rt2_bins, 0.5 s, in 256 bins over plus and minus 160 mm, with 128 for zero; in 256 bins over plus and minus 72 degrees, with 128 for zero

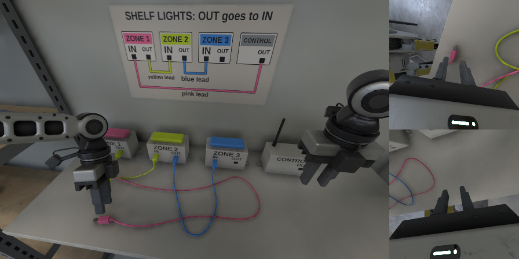R 340 -291 145, 0 0 -100, -19 -98 0, 28. L 361 221 49, -42 -1 -91, 91 3 -42, 28. Base. Head -3 36. Camera 127 -5 451, 81 -4 -59, -5 -100 0

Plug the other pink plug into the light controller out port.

0 128 128 128 128 128 128 190 120 129 107 128 128 128 211 128 128 128 128 128
